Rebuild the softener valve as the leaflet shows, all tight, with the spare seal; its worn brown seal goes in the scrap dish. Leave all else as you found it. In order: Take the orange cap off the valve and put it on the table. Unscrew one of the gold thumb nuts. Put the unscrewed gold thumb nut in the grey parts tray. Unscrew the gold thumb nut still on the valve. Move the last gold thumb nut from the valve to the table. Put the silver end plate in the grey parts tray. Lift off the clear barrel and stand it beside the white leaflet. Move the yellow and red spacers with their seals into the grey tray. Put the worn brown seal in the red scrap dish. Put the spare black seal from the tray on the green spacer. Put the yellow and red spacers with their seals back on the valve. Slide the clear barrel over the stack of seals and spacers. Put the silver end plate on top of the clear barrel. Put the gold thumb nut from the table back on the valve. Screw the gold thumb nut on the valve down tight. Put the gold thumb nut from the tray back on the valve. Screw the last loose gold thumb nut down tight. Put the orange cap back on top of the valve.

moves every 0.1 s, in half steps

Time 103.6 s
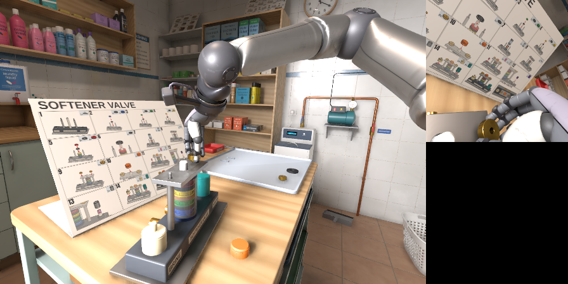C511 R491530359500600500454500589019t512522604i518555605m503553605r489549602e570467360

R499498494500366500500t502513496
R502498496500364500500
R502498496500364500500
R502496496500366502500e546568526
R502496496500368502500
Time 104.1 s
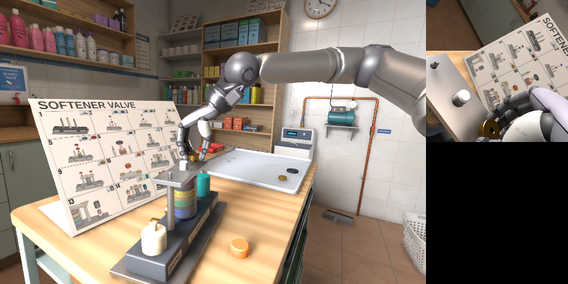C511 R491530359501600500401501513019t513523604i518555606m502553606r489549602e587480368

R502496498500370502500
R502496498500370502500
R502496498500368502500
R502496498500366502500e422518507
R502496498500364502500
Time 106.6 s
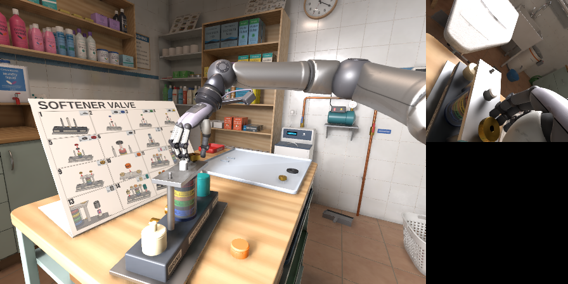C511 R491530359501600501422502437035t513516604i517563605m504563605r489564602e578487371

R499496494498632504500e570484492
R497496494498624504500
R497496494498618502500
R498498496500618502500e499456484
R498498498500620502500
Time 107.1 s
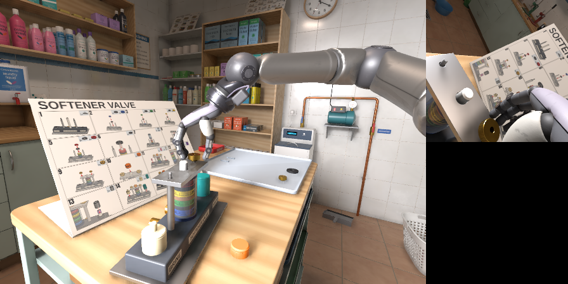C511 R491530358501600500402501519035t513516604i517563605m504563605r489564602e587481368

R498498498500628502500
R496496500500636502500
R496496500502640502500e404426454
R498498500502644502500t500502500i500498500m500498500r500497500
R498498500502644502500t500505500i500496500m500496500r500495500
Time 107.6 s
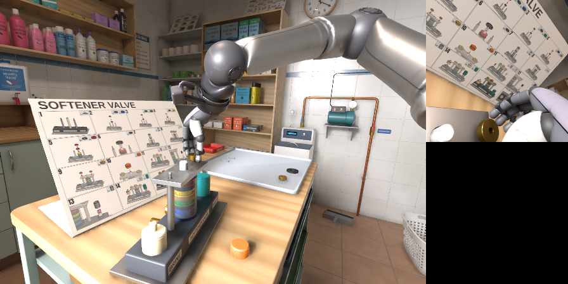C511 R491530359500600499461501592033t513516604i517562605m504562605r489562602e573467361

R500498498502640500500i500496500e385468444
R500498496502606500500t499504500i500496500m500496500r500495500
R499498494502562500500t499504500i500496500m500496500r500495500
Rt500504500i500496500m500496500r500495500
Rt500501500i500496500m500496500r500495500
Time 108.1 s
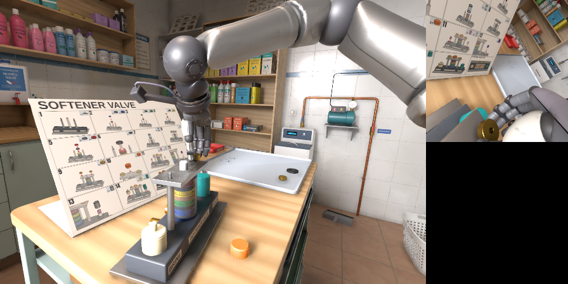C511 R491530359500600500517500599022t512522605i517557605m504556605r489555602e557462353

Rt500499500i501500500m500496500r500495500
Ri500501500m500495500r500495500
Rt501505499i500498500m499500500r500498500
Rt501510498i500495499m500499499
Rt501508499i500496499
Rt501508499i500496499
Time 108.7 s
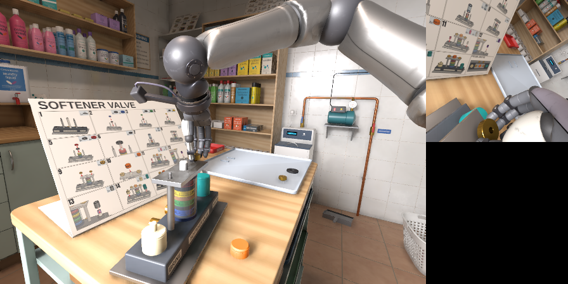C511 R491530359500600500517500599020t512523604i517556605m503555605r489550602e557462353

Rt501508498i499495499m500497499
Rt501509498i499494499
Rt501510497i500493498m500496499
Rt501511497r500499500
Ri500493498
hold
R500498498500484500500t501512497i499493498
R500498498500444500500
R500498498500404500500i499492498m500496499e578516539
R500498498500378500500i500492498
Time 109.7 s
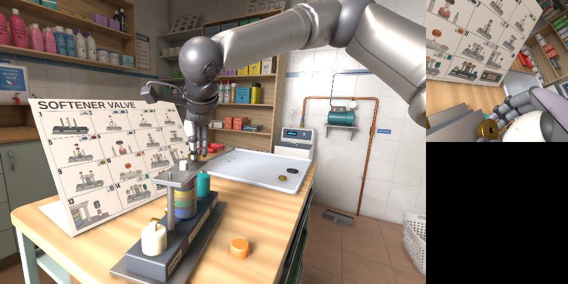C511 R491530359500600500484500599019t512523604i517555605m503554605r489549602e562463355

R500498498500368500500t501514497
R500498498500366500500t501514496i500491498e609562555
R500496498500364500500
R500498498500364500500
R500496498500366502500
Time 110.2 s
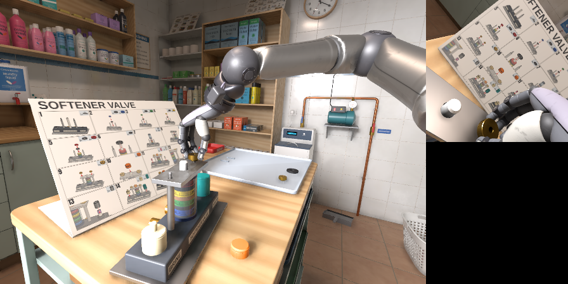C511 R491530359501600500410501543019t513523604i518556606m503554605r489549602e583474366

R500496498500368502500e538570527
R500496498500370502500
R500496498500370502500
R500496498500370502500
R500496498500368502500
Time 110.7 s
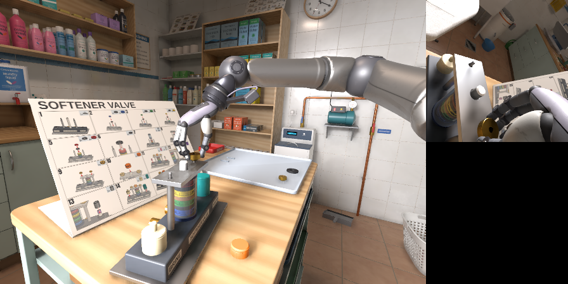C511 R491529359501600500411501454019t513524604i518556606m503554605r489549602e585485370

R500496498500364502500
R500496498498362502500
R500496498498362502500t500513496i499490497m501495498e389510490
R500498498498364502500
R500498498498374500500
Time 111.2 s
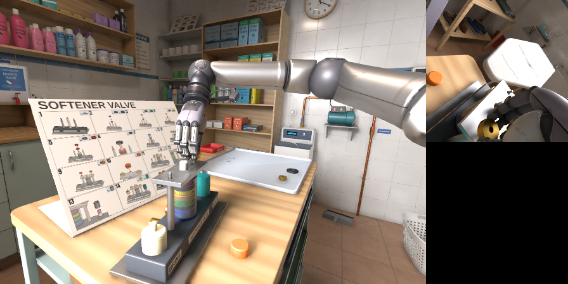C511 R491529359500600500487500401019t512524604i517556606m503555605r489549602e566487369

R500498496500412500500
R500498496500452500500
hold
hold
hold
